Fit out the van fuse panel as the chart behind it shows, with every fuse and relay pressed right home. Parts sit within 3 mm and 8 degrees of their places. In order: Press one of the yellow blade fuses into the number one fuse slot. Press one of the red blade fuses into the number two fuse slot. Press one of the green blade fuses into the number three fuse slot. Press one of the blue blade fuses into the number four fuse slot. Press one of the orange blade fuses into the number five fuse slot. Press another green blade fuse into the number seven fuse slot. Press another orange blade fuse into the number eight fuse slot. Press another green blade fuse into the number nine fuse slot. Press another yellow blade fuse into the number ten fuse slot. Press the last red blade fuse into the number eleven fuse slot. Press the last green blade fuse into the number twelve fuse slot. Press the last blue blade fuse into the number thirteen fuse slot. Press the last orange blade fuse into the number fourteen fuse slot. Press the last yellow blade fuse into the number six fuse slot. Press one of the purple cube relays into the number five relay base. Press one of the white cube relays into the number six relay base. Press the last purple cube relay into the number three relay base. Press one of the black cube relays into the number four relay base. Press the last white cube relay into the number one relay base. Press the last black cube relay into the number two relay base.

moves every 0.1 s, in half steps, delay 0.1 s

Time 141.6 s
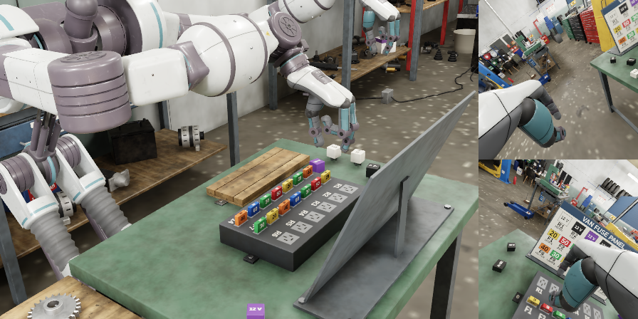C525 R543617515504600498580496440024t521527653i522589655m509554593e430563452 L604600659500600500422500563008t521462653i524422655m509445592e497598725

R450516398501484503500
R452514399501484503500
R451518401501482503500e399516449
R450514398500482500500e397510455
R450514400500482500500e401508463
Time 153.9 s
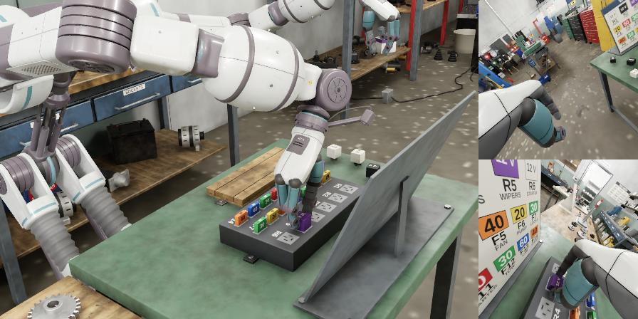C525 R523638479500600501436501423014t521533653i523578655m509556579e442541467 L604599659500600501422500563008t521462653i524422655m509445592e498597725

R501462504500498500500t500500499
R511456524500488500500t500498499i500502499
R522466549500474500500t500495500i499506500m500499504e515472526
R533482567499466502500t500493501i498509500m500498508
R539494575500462500500t500496501i499508500m500498509
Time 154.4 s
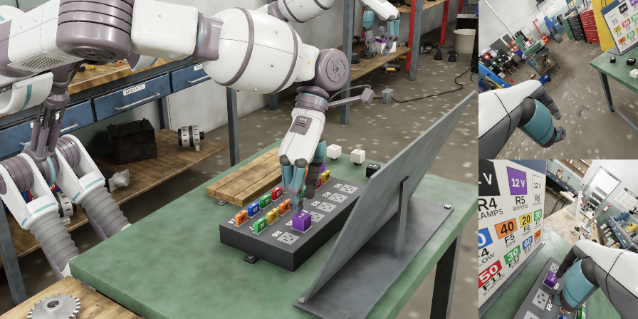C525 R527629488500600501448501414020t521529653i523584654m509555582e444535471 L604599659500600501422500563008t521462653i524422655m509445592e498597725

R542502580500462500500m500499509
R541502578500462500500i500502500m500501506e533492542
R540500580500462500500m500501504e530488543
R539500582501462498500
R539500582501462498500
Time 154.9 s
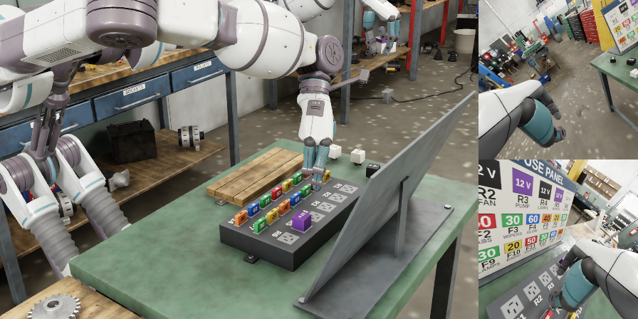C525 R538629509499600501481500402024t521527653i522589654m509554592e452534481 L604599659500600501422500563008t521462653i524422655m509445592e497597725

R540502580501462498500e526498538
R541502578501462498500m500500501e525496539
R540500580501462498500e526504538
R540500580501462498500e525534520
R540500580501462498500e524566503
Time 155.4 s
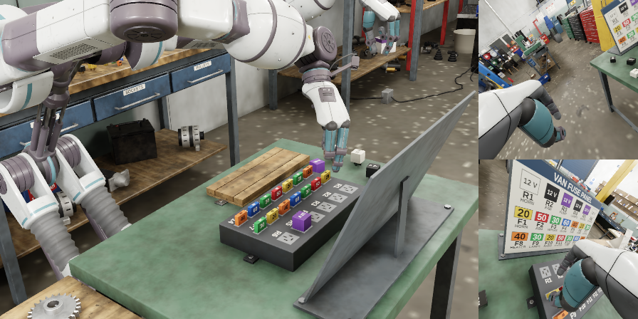C525 R549629530499600500516500401024t521527653i522589654m509554593e459536491 L604600660500600501422500563008t521462653i524422655m509445592e497597725

R541502578501462498500e525586500
R541502578501462498500e526592504
R541504578501462498500e524598510
R541502578501462498500e524590518
R540500580501462498500e521574526
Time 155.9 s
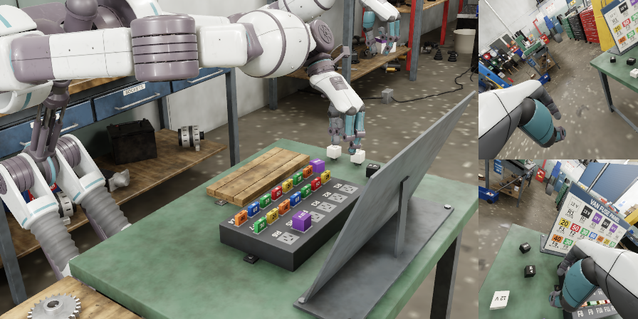C525 R559629551499600500549501413024t521527653i522589654m509554593e466559494 L605600659500600501422500563008t521462653i524422655m509445592e498597725

R541502578501462498500e520556531
R537506575501464498500
R535508568501466498500
R527518553501472498500
R517526533501480498500e507532513
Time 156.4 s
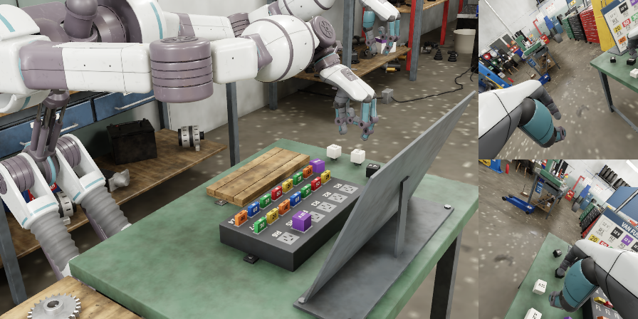C525 R568631570499600499574500432024t521527653i522589654m509554593e471568503 L605600660500600501422500563008t521462653i524422655m509445592e497597725

R508530515501486498500e499542497
R505528504503488499500e493540487
R502520501503490499500e497526491
R500512500
R499506502
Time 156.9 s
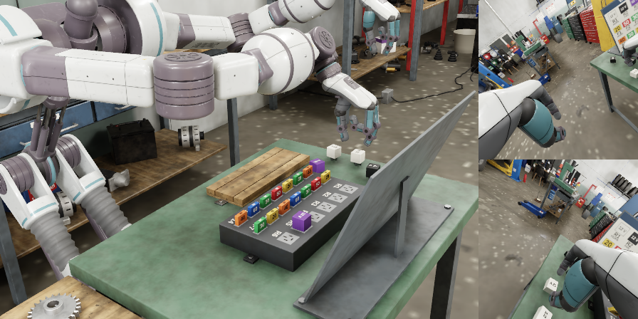C525 R570637572500600500580500440024t521527653i522589654m509554593e471575502 L604599659500600501422500563008t521462653i524422655m509445592e498597725

hold
hold
hold
R505516491
R509530484
R506536487
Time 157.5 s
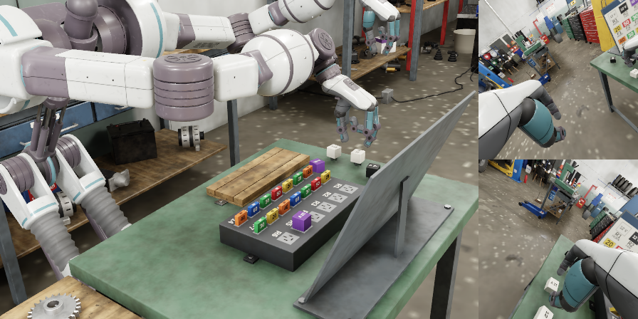C525 R570639571500600500580500440024t521527653i522589654m509554593e470578502 L604599660500600500422500563008t521462653i524422655m509445592e498597725

R503530497e496530499
R500526500e499538504
R500520500e496538501
hold
hold
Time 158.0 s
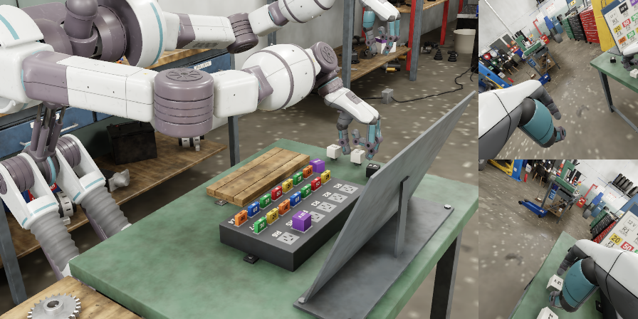C525 R571646570500600501580501440024t521527653i522589654m509554593e470585502 L604600660500600501422500563008t521462653i524422655m509445592e497597725

hold
hold
R499502502t501502500
R499502502500498500500t500505500i500496500
hold
Rt500504500
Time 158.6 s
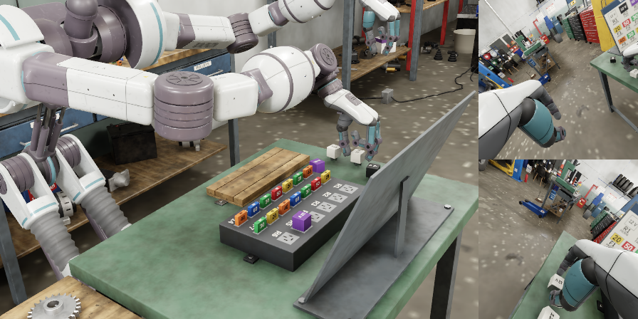C525 R571646570500600500580500441019t521531653i522586654m509554593e469585502 L605600659500600501422500563008t521462653i524422655m509445592e497597725

R500498500t500504500i500496500
hold
Rt500504500i500496500
Rt500504500i501496500
hold
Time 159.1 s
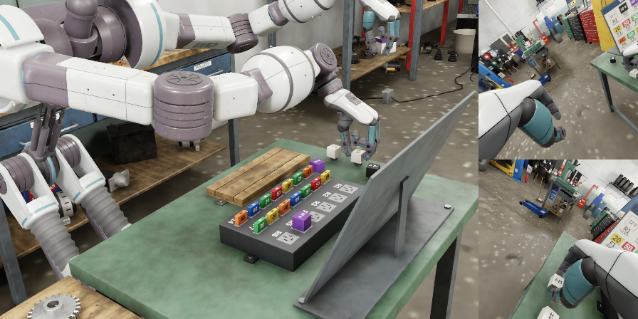C525 R571646570500600501580500441012t522535653i523582655m509554593e469585502 L604600659500600501422500563008t521462653i524422655m509445592e497597725

R500498500t500502499
R500480500t501508498i501492498m500500497
R500460500500498500500t501514496i501486496m500499496
R499446497500486500500t501515496i502485496
R497442497500474500500t501516496i502485496m500500496e489466469
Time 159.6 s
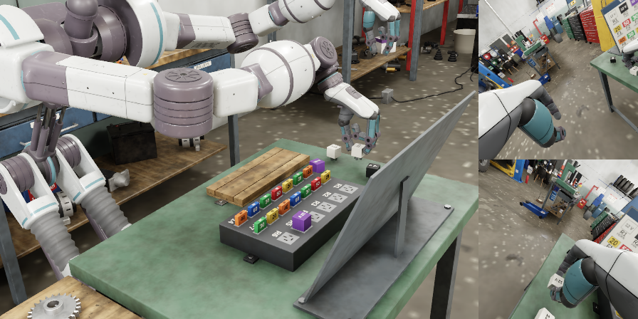C525 R571639571500600500583500444010t521537653i523580654m509554589e469582500 L605600660500600500422500563008t521462653i524422655m509445592e497597725

R497444491500466500500m500500496e485464462
R495446488500462500500m500500496
R488454477500460500500t502515496m500500496
R482462469502460501500
R480476458502460501500m500500496
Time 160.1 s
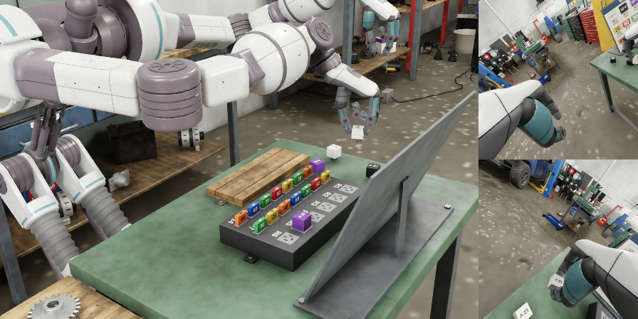C525 R568626566500600500597500475009t521537653i523580655m509554583e463575488 L605600660500600500422500563008t521462653i524422655m509445592e497597725

R475492452502460501500e455502431
R474500450502460501500m500501497e452504433
R474500450502462501500
R474500450502462501500
R473502452502460501500m500501499
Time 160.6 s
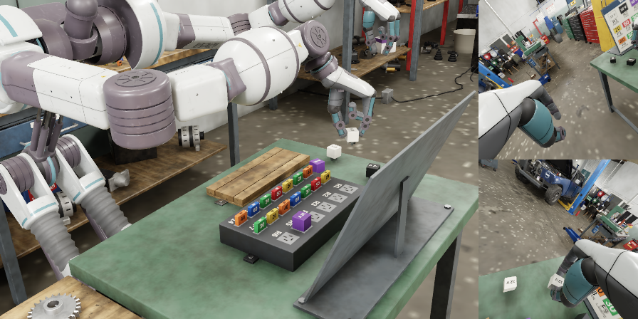C525 R562624553501600500599500510010t521537653i523580655m509555580e451577471 L604600659500600500422500563008t521462653i524422655m509445592e497598725

R473502452502460501500
R473502452501462503500e457508457
R474500450499462502500e459506462
R474500450500460500500e464512468
R474502450502460501500e465516470
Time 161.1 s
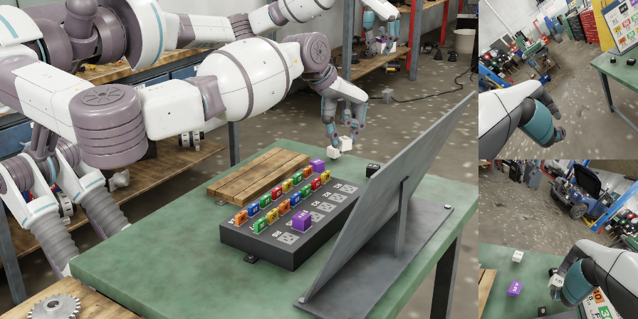C525 R555624541501600500589499545010t521537653i523580655m509556579e440580460 L604599660500600500422500563008t521462653i524422655m509445592e497597725

R474502450501462503500
R473500452501462503500
R473500452499460502500
R473500452499460502500
R476500450499462502500
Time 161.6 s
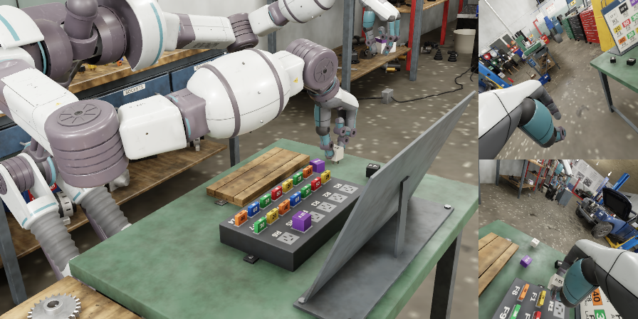C525 R548624528501600500568499573010t521537653i523580655m509556579e433585455 L604599659500600500422500563008t521462653i524422655m509445592e497597725

R475502452501462503500
R473502452501460503500e491508495
R473502452499460502500
R473500452499460502500
R473502452499460502500
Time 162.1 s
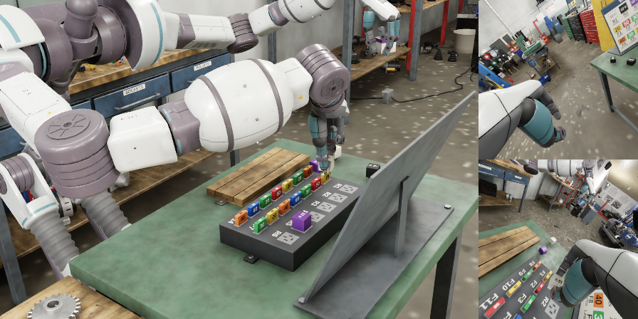C525 R541624515501600501538499593010t521537653i523580655m509556579e430588453 L604599659500600500422500563008t521462653i524422655m509445592e497597725

R474502450499462502500
R473500452497462503500
R473500452497460503500e509488505
R473500452499460504500e509486505
R473500452499460502500
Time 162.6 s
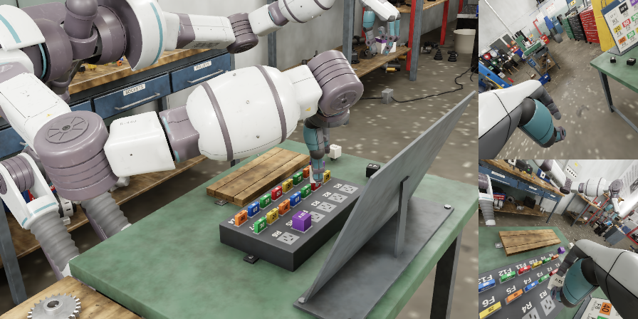C525 R534624502501600501503499600010t521537653i523580655m509556579e431587453 L605599659500600501422500563008t521462653i524422655m509445592e497597725

R473502452497460501500
R475500452497460503500
R476500450497462503500
R473500452497462503500
R471502451497460503500t503515496e506478502
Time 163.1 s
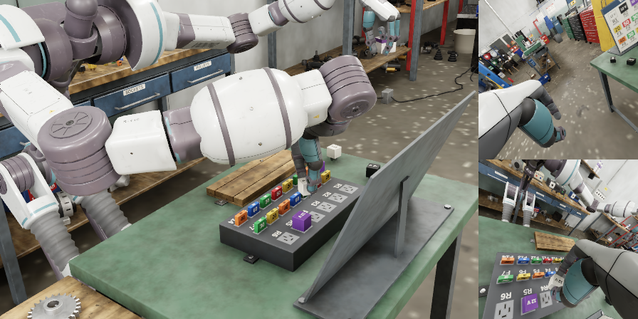C525 R527625489501600501468499595010t521537653i523580655m509556579e432586454 L605600659500600501422500563008t521462653i524422655m509445592e497597725

R473502452497460503500e507452498
R474500450497460501500e502440494
R473498452497460501500e501438496
R473500452497462501500e499440497
R475504452497462501500e498444499
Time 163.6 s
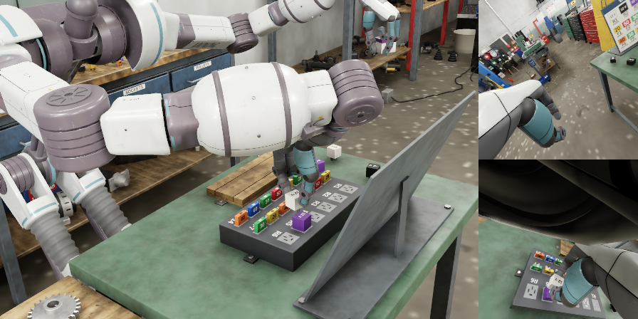C525 R520625477501600501436500577010t522537653i523580655m509556579e432573453 L604599660500600501422500563008t521462653i524422655m509445592e497597725

R479514460497466501500e504456501
R484522472499472502500e505470504
R492526485499484502500e503482505
R499524496e503488505
R500520500e503492503
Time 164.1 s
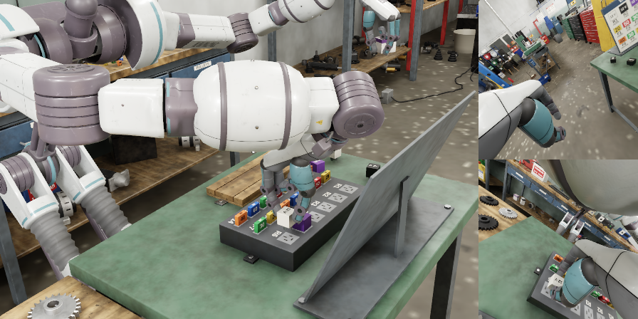C525 R517630470500600501422500563010t522537653i523580655m509556579e432565454 L605599659500600501422500563008t521462653i524422655m509445592e497597725

R500510500e499490502
R500504500e502494501
Re500498500
hold
hold
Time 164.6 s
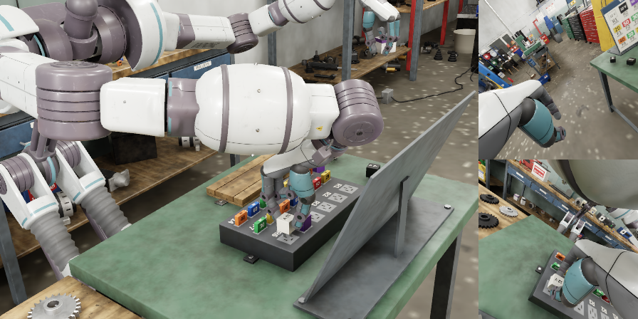C525 R517632470500600501422500563010t522537653i523580655m509556579e433564454 L605599659500600501422500563008t521462653i524422655m509445592e497597725

hold
hold
R504508499501500503500
R506514500505502506500
R504516501
R501512503
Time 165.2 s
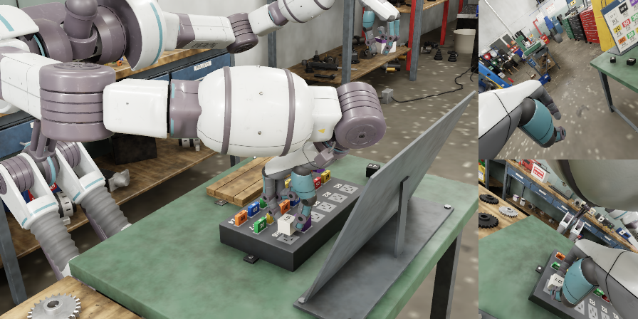C525 R518634470497600503423496563010t522537653i523580655m509556579e435567455 L604600660500600501422500563008t521462653i524422655m509445592e497597725

R499508502
R499506504
R499508502
R501510498
R501510498
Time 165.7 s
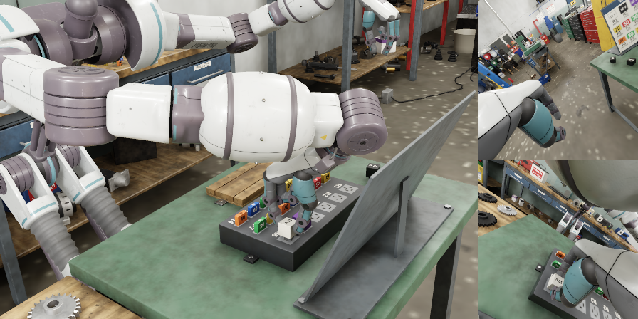C525 R518635471498600502423497563010t522537653i523580654m509556579e435567455 L604599660500600501422500563008t521462653i524422655m509445592e497597725

hold
hold
R501516498t503526491i504474491m500500501
R501526498t505541482i508460481
R501530498t506544480i509457479e506510502
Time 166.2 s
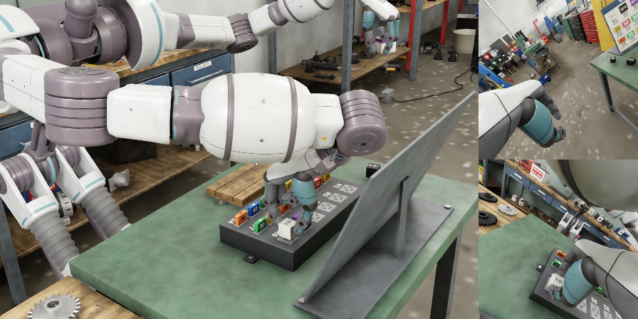C525 R518636470498600502423497563009t522539652i523580654m509556580e435568455 L604599660500600500422500563008t521462653i524422655m509445592e497597725

R501536498t506544479i509456478m500500499e506512502
R501542498e504518501
R500542500e502518501
R500544500
R500542500
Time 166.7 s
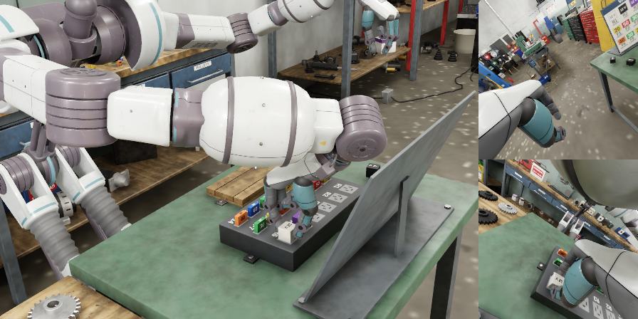C525 R518638470498600502423497563009t522539652i523579654m509556579e435568456 L604599660501600500422500563008t521462653i524422655m509445592e497597725

R501526498
R501512498
R500504500
R500500500
R502498501
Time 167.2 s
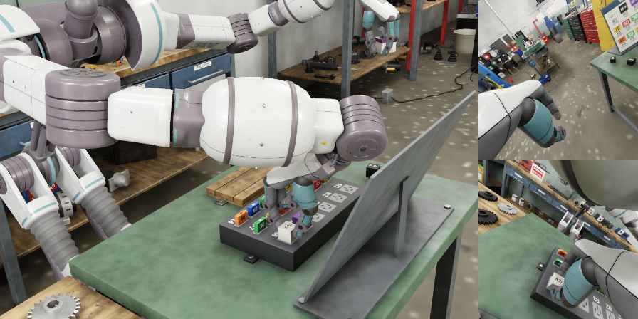C525 R517638470497600502423496563009t522539652i523579654m509556579e435568455 L604600659500600501422500563008t521462653i524422655m509445592e497597725

hold
hold
R500500500t504534486i506466486
R500502500t501512497i502488497
Rt500499500i499500500
R501498498i499500500
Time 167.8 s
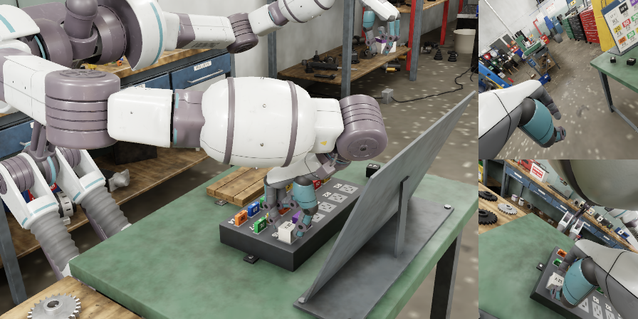C525 R518637470497600502423496564011t522537653i524581655m509556579e435568455 L604599660500600500422500563008t521462653i524422655m509445592e497597725

R501482498i499500500
R503464503500502500500t500500499i500500499e502478501
R506456521500514500500t500498500i499502499e494472498
R510464543500526500500t500491500i499506499m500499504
R514480557500534500500t500491501i499508501m500500507
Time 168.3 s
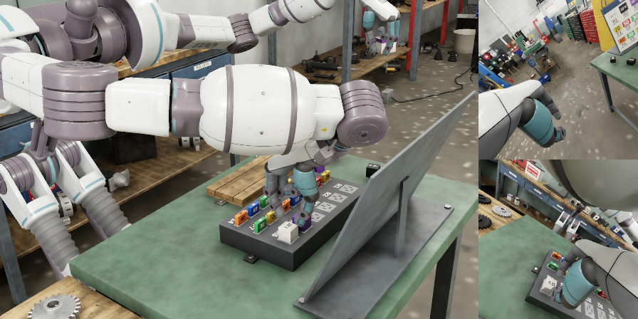C525 R519630474498600502429497571016t522534652i523584654m509555579e434564455 L605599660500600500422500563008t521462653i524422655m509445592e497597725

R518496564500538500500i499505501m500500507
R519502567500538500500m499500508e492502493
R518502569503538499500m499500506e488496492
R518500569503540499500m500500503
R518500569501540498500m500500503
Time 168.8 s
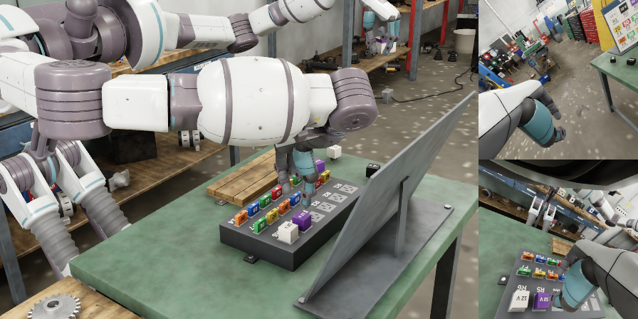C525 R524629492498600502457497590025t522527653i522589655m508555590e432564453 L605599659500600500422500563008t521462653i524422655m509445592e497597725

R518504569501538498500e488498492
R518502569501538498500
R518502569503540499500m500500501
R518502569503540499500e490496493
R518500569501538498500e495490496
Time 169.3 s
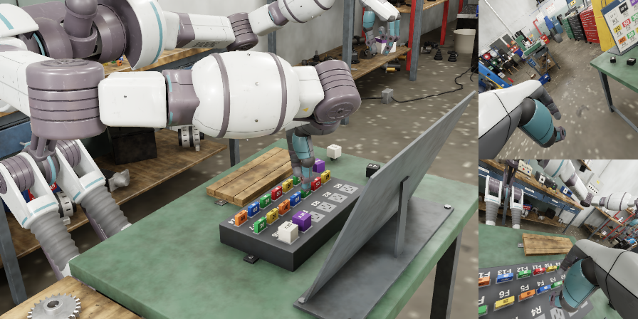C525 R528629510499600502491498600025t522527653i522589655m509555592e430563452 L604600659500600501422500563008t521462653i524422655m509445592e497597725

R518500571501538498500e498482499
R518500571501538498500e499478502
R518502569501538498500e503478505
R518502569501538498500e506472508
R518504571501540498500e509466511
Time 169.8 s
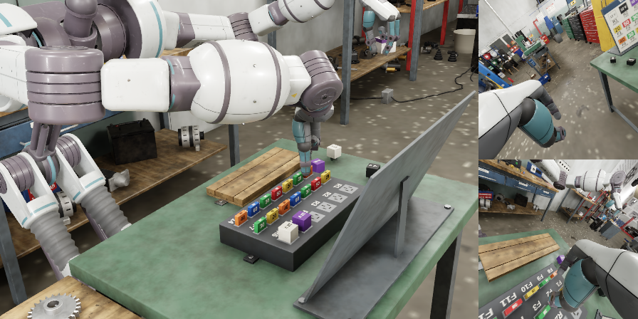C525 R533629528500600501526499597025t522527653i522589655m509555592e431556454 L605599659500600501422500563008t521462653i524422655m509445592e497597725

R518504571501540498500e514462517
R520498569501538498500e518448524
R518498569501538498500
R518500569501538498500
R518506569499538497500e532416558
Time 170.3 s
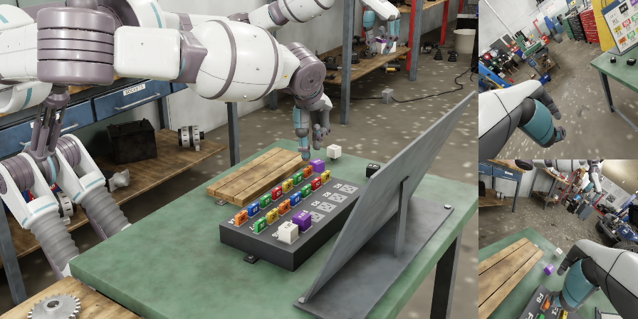C525 R538629547500600501560500580025t522527653i522589655m509555592e437542461 L604599659500600501422500563008t521462653i524422655m509445592e497597725

R519508567499538497500e535414568
R515516553498534499500e530438558
R509526537500526500500e526466544
R505532518501520498500e519478533
R502528507501516498500e513482525
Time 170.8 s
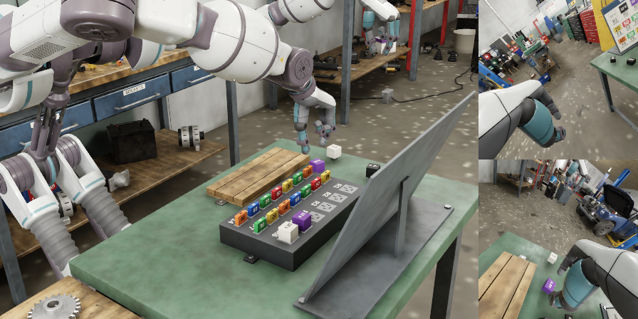C525 R541634558499600500577500563025t522527653i522589655m509555592e444528475 L604600660500600501422500563008t521462653i524422655m509445592e497597725

R499518502501510498500e508490515
R499512502500506500500e505498506
R500506500498504499500e502502501
Re500500500
hold
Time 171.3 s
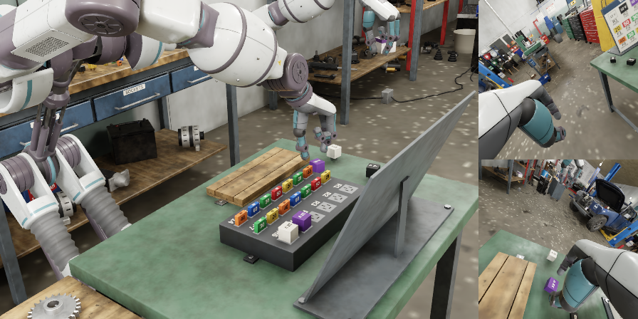C525 R541637558500600500581500558025t522527653i522589655m509555592e445527476 L604600659500600501422500563008t521462653i524422655m509445592e497597725

hold
R510516503e508526494
R515530505500502500500e514548490
R513538504e512560483
R506532500e506556481
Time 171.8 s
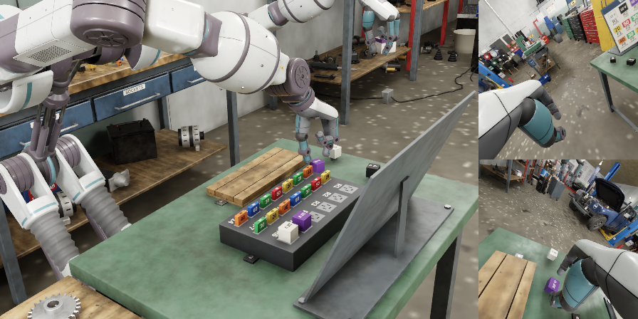C525 R543642559500600500582500558025t522527653i522589655m509555592e447536474 L605600660500600501422500563008t521462653i524422655m509445592e497597725

R500524500501500498500e500544481
R498518499e498534485
hold
hold
R500502500
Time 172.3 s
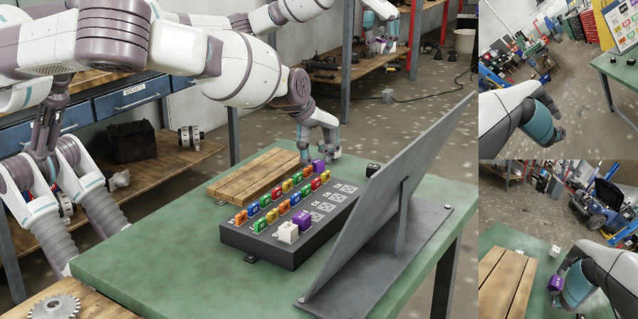C525 R543646559500600500582500558025t522527653i522589655m509555592e447543472 L604599659500600501422500563008t521462653i524422655m509445592e497597725

hold
Rt500501500i501497500
Rt500504500i501494500
R500502500i501494500
Rt499504500i500494500
R500500500t499503500i500494500
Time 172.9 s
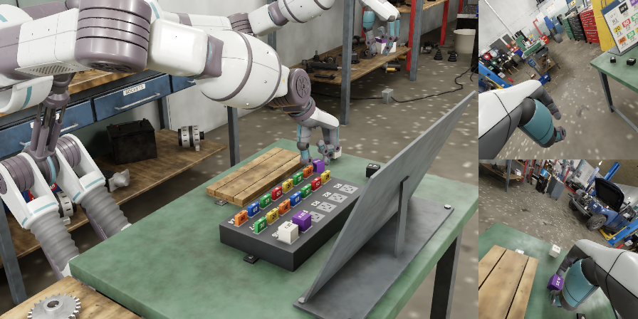C525 R543646559500600500582500558019t522530653i523584655m509555592e447543472 L604599659500600501422500563008t521462653i524422655m509445592e497597725

Rt500503500i501494500
Rt500503500i501494500
Rt500504500i500497500
Rt501505499i501494498
Rt501511497i501488496m500500496
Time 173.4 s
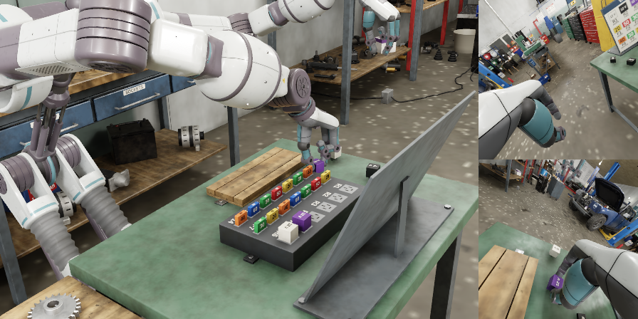C525 R543646559500600500582500558013t521533653i523578656m509555592e447543472 L604599659500600501422500563008t521462653i524422655m509445592e497597725

R500496500t502516496i503483495
R500480500m500500496
R500460500t502516496m500500496
R498454499502514501500i502484495m500500496e487480494
R498458499502528501500m500500496e489478496
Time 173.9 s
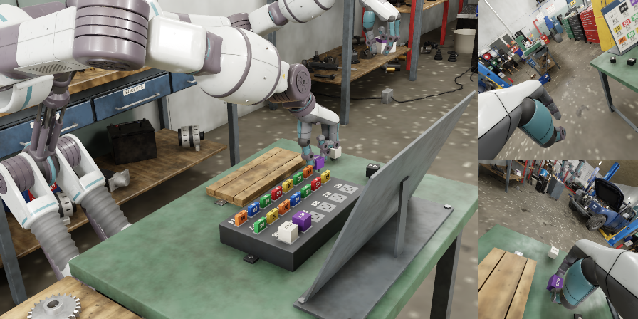C525 R543641559501600500582500557012t521534653i524576655m509555587e446540471 L605600659500600501422500563008t521462653i524422655m509445592e497597725

R499462497500536500500m500500496e491474501
R501462496500538500500e495468509
R500466494500538500500m500500496
R499468489500540500500
R498470485498540499500
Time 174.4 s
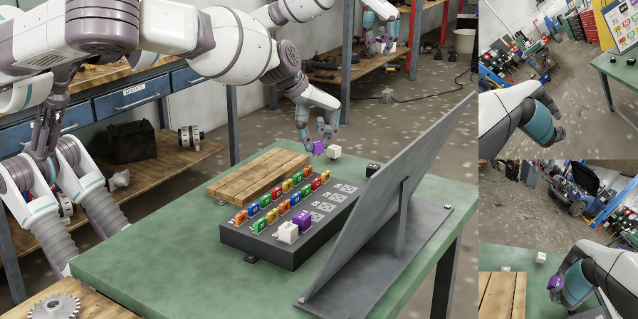C525 R543631557500600501596500527012t521534653i524576655m509555581e444533472 L605600660500600500422500563008t521462653i524422655m509445592e498597725

R498474480498540499500m500501498e498472512
R497480476500538500500e497476510
R498488472500538500500e498482508
R498496466499540502500e501488509
R498498466499540502500e503490509
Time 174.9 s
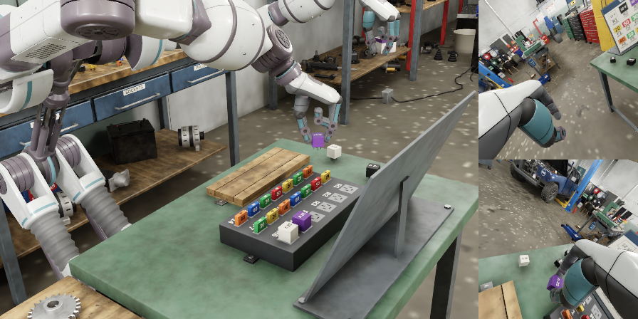C525 R543626550500600501599500487012t521534653i524576655m509556578e443528474 L604600659500600501422500563008t521462653i524422655m509445592e497597725

R498500466498538499500e503490509
R498500468498538499500e505488512
R496500467498538499500e507490513
R496500467499540502500e508494513
R498500466499540502500e508494513
